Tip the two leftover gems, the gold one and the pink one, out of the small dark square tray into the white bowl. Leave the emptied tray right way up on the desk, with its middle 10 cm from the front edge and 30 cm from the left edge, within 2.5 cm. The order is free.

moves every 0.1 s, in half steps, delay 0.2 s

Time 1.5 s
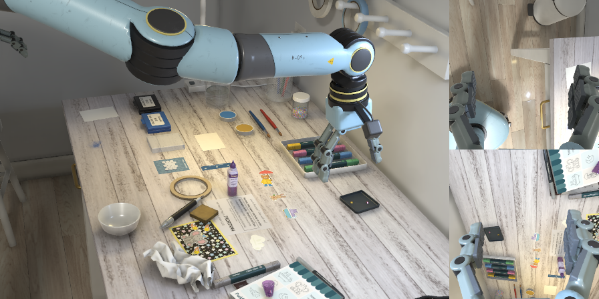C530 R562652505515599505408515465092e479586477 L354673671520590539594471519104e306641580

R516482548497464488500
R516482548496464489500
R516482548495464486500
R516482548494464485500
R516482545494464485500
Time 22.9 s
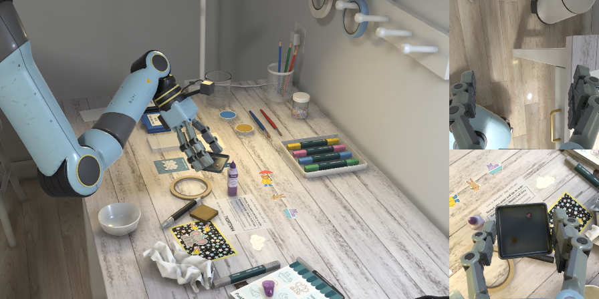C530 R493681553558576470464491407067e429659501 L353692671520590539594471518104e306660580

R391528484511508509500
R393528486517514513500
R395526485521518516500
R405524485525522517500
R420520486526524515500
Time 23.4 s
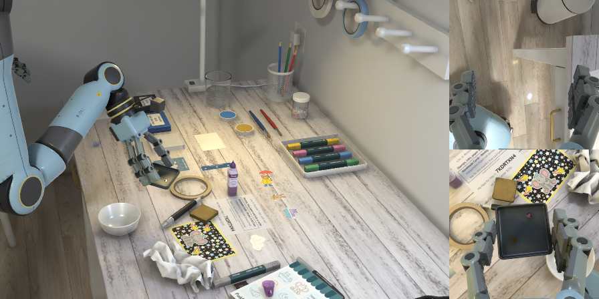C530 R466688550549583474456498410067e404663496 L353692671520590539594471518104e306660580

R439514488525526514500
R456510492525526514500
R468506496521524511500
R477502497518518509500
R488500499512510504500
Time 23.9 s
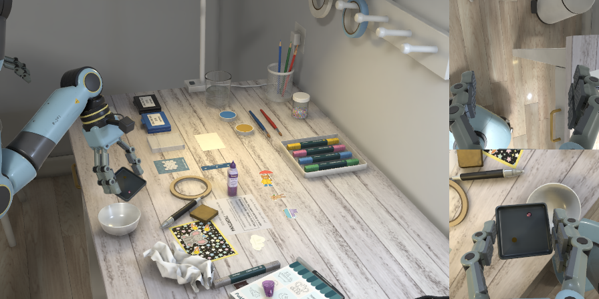C530 R451692547535592484437511423067e397662488 L353692671521590539594470518104e306660580

hold
R500500500
hold
R500500500500502500500
R502500497507510500500
R505500496514518501500
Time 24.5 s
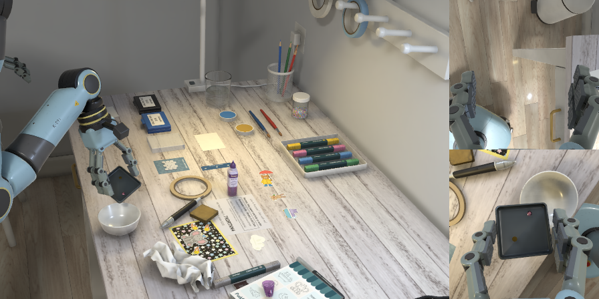C530 R450692547532594488433513427067e397661486 L353692671521590539594470518104e306660580

R508500496519526502500
R508500496522530501500
R508500496522532501500
R508498496520534500500
R509498495520536500500
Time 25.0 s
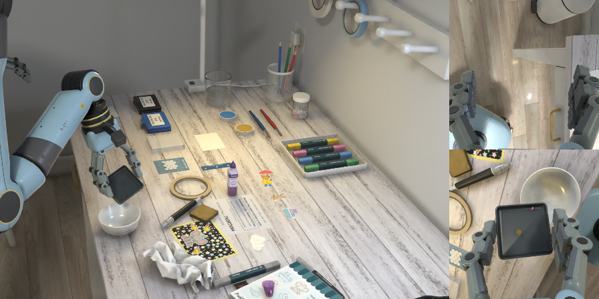C530 R451692546530595495420522444067e406659477 L353692671521590539594470518104e306660580

R509498495520536497500
R508498493520534497500
R506496492519534495500
R506496492519534495500
R506496489520534493500
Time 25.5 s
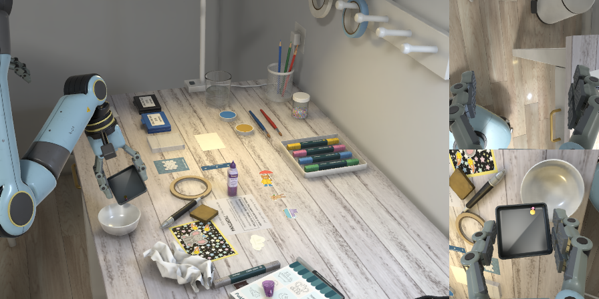C530 R453692545532595502407531479067e412656469 L353692671521590539594470518104e306660580

R506496489522534491500
R504496488521534489500
R503496487523532487500
R500496487524528485500
R498496486526524482500
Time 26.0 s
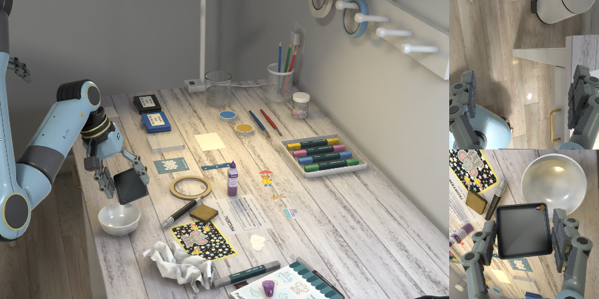C530 R455691542541591509409540514067e409652462 L353692671521590539594470518104e306660580

R497496488527522481500
R494498488528520476500
R493500487527516475500
R491502486526514472500
R493502487528514471500
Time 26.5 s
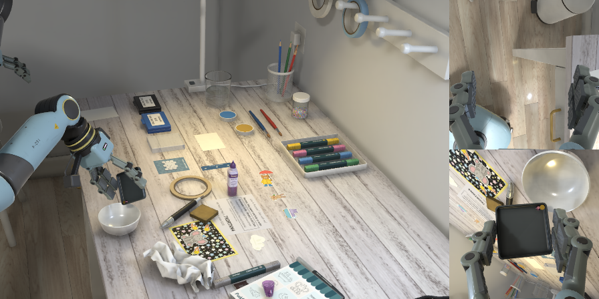C530 R454690539557580519421547539067e390647454 L354692671521590539594470518104e306660580

R491502488528512471500
R489502489526510469500
R487502487524506468500
R486502489523504470500
R487502490523500473500
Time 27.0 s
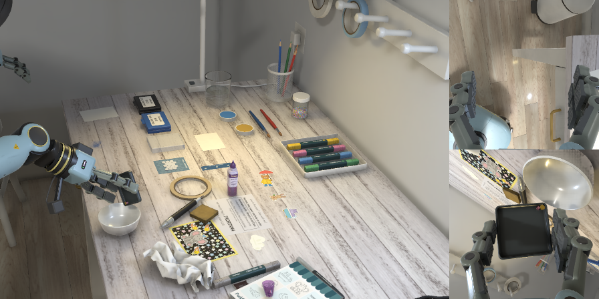C530 R452691536577558528439553559067e367638454 L353692671521590539594470518104e306660580

R490500493521500476500
R490500493520498477500
R492500494520498477500
R493502492520498477500
R495502491519498475500
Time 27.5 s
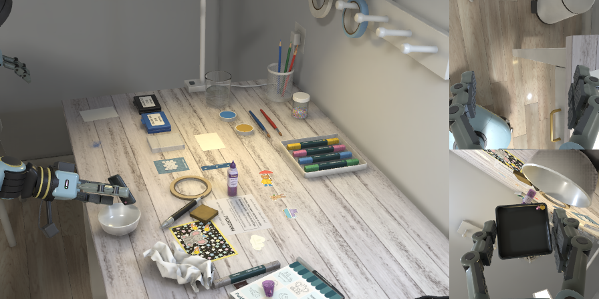C530 R449691534588530537452553570067e362635453 L353692671521590539594470518104e306660580

R493500492519498475500
R491498496519496479500
R493498500513498487500
hold
hold
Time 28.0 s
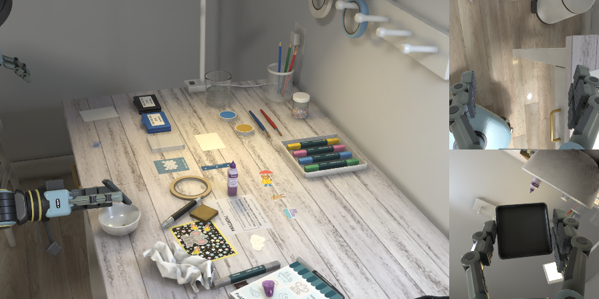C530 R447692532590509542460550576067e364637454 L353692671521590539594470518104e306660580

hold
R503502500507502510500
R507504500514506521500
R509504504519508527500
R508504509522508530500
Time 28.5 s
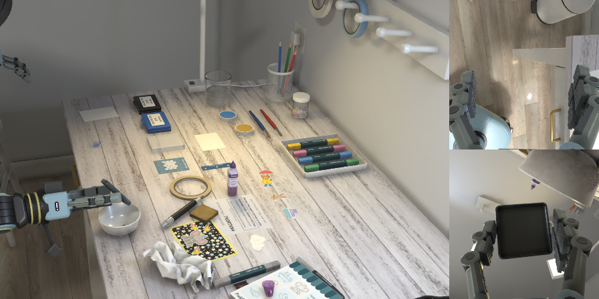C530 R448692532591512541459543580067e364637454 L353692671521590539594470518104e306660580

R506504512525508529500
R503502515525506529500
R501500518528506529500
R499498522528504529500
R498494526529504528500
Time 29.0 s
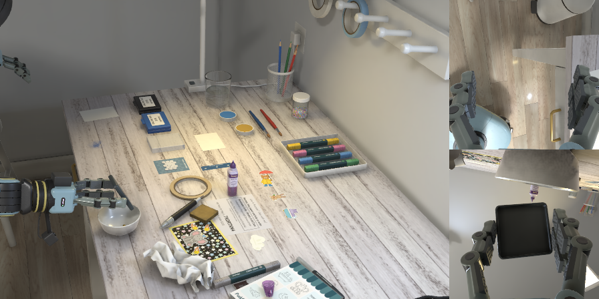C530 R449693536588526539457514589067e363637455 L353692671521590539594470518104e306660580

R498492529529504528500
R500490533531504526500
R500490533532502524500
R497490533532502524500
R497490533532504524500
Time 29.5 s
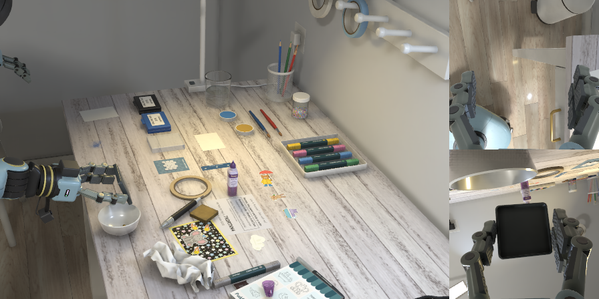C530 R449691544582536545462476589067e363638457 L353692671521590539594470518104e306660580

R496492535531504526500
R497496533531504526500
R496498532531504526500
R496500532531504526500
R494502534529506528500
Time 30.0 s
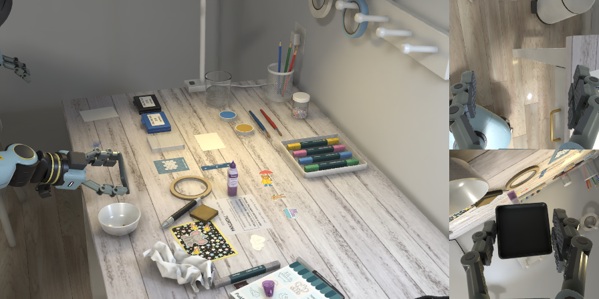C530 R448690552576540551473448581067e365641459 L353692671521590539594470518104e306660580

R493506532528506529500
R493508532528506529500
R494508531528506529500
R496508532525508529500
R494508534525508529500
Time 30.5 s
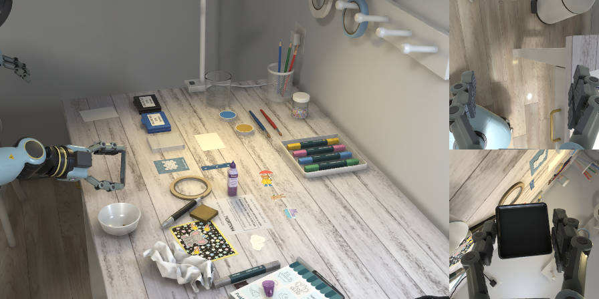C530 R446691560569544558494425565067e367644462 L353692671521590539594470518104e306660580

R495506536525508529500
R494504538527508531500
R495502539526508532500
R496502542524506531500
R496502545524506531500
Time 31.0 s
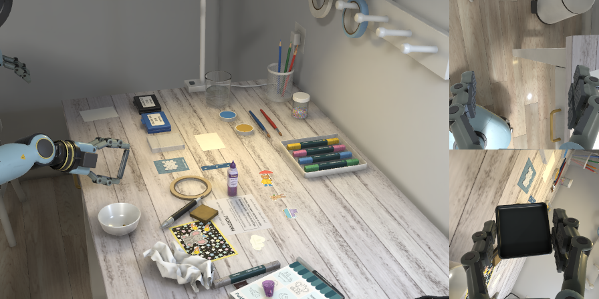C530 R445693570561548563520414546067e370648467 L353692671521590539594470518104e306660580

R496500548523506533500
R495500546522506534500
R493498548522506534500
R493500552522506534500
R491502554519504535500
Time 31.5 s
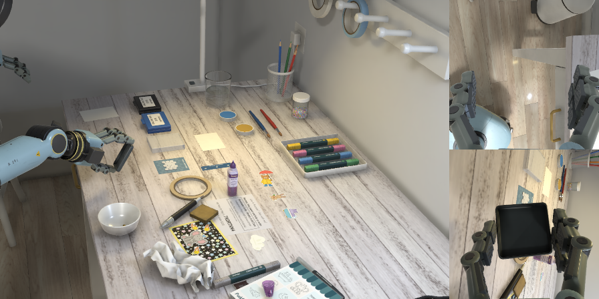C530 R444693582551551569548416527067e374653474 L353692671521590539594470518104e306660580

R490504555516502538500
R487504556515500539500
R485506559512500540500
R484508563511500539500
R483508568508498539500
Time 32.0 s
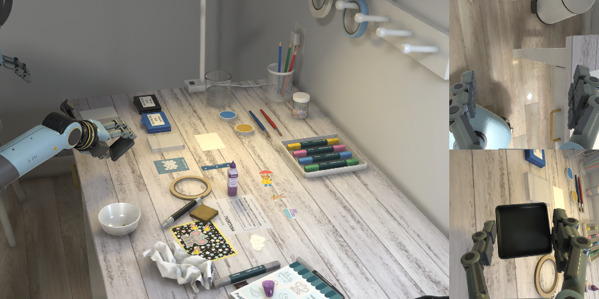C530 R441694596536555576573433514067e381659484 L353692671520590539594470518104e306660580

R482508572505498539500
R483508575501496541500
R483510578497494540500
R482516577492494540500
R478524574486494537500
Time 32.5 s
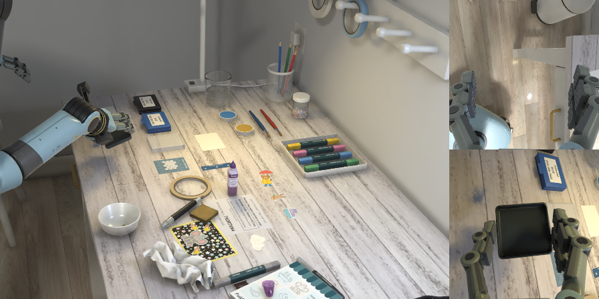C530 R437697615514561578592462513067e390663501 L353692671520590539594470518104e306660580

R478534561481496531500
R482538547477494523500
R489546524479494514500
R496544509482492507500
R500530500
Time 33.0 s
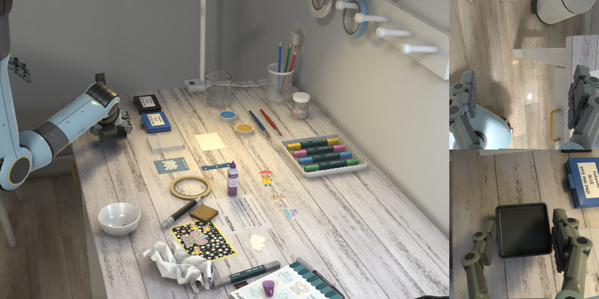C530 R432705630494573568597488521067e399662520 L353692671520590539594470518104e306660580

R500510500
hold
hold
R501502498
R501506498
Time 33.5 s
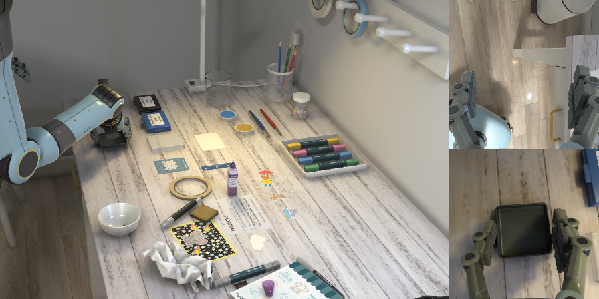C530 R432709630492576565597490523067e401661522 L353692671521590539594470518104e306660580

R500510500
R500512500
R500512500
R500500500
hold
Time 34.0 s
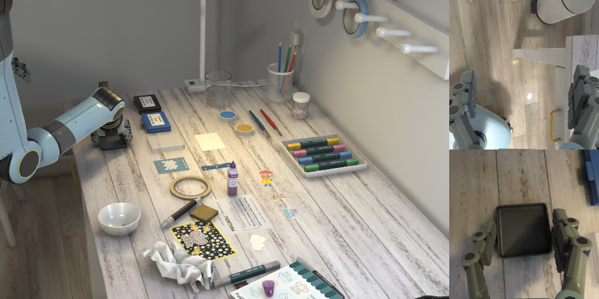C530 R432711630492576565597490523067e401661522 L353692671521590539594470518104e306660580

hold
hold
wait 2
R500500497500500500518
hold
hold
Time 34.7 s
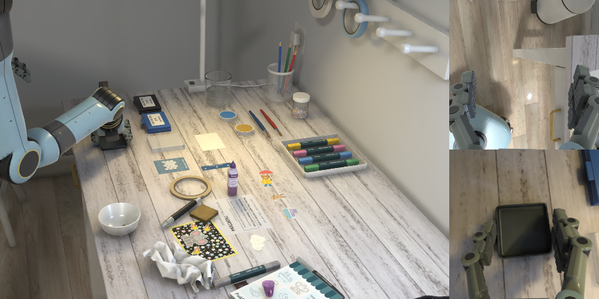C530 R432711630492576565597490523068e401661522 L353692671521590539594470518104e306660580

hold
hold
R500484500
R500464500
R500442500
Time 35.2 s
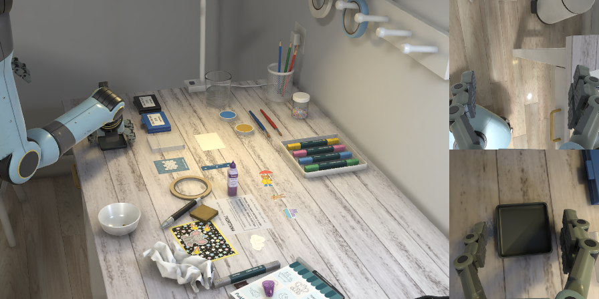C530 R432710630492576565597490523085e401661522 L353692671521590539594470518104e306660580

R500426500
R500418503502498501500
R504416505503498502500
R504438505
R502470504
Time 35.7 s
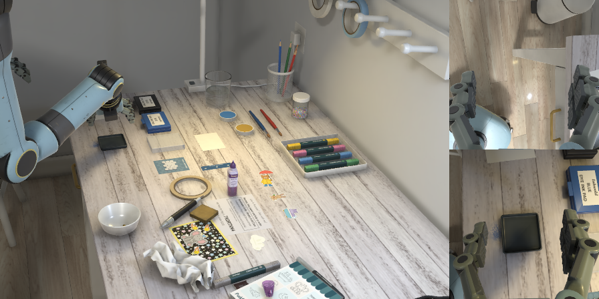C530 R433692630492575566597490524085e400661523 L353692671521590539594470518104e306660580

R499494502
hold
hold
R510494487
R526484469
R543476450
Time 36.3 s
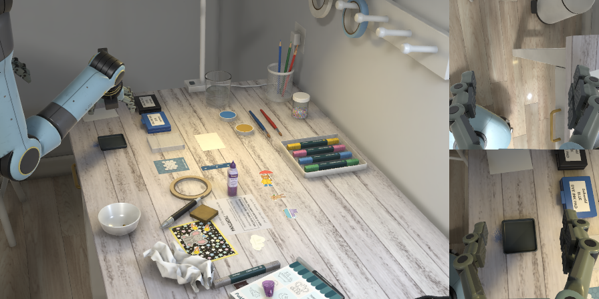C530 R433689630491575566597491524085e402661524 L353692671521590539594470518104e306660580

R556472437
R555472439
R543476450
R527486468
hold
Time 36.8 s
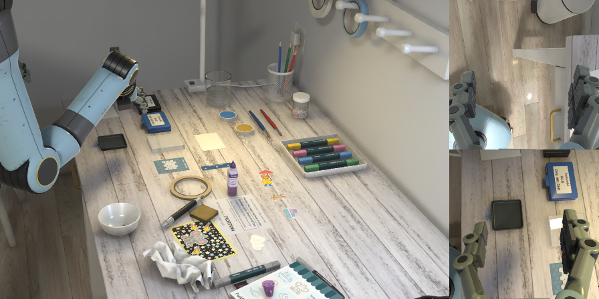C530 R445682617491575566597490524085e417662510 L354692671521590539594470518104e306660580

R502498497
hold
R500498500
hold
hold
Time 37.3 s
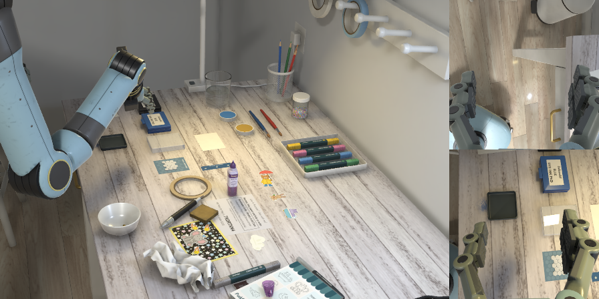C530 R447681614491575566597491524085e419661508 L353692671521590539594470518104e306660580

hold
hold
hold
hold
hold
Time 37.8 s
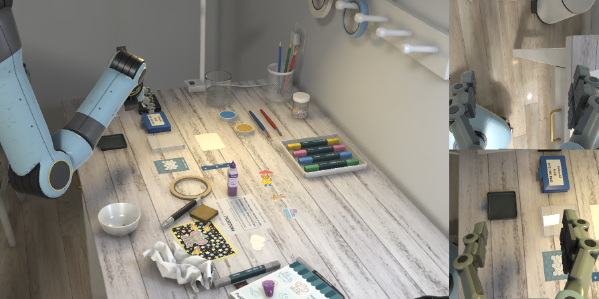C530 R447681614491575566597491524085e419661508 L353692671521590539594470518104e306660580

done
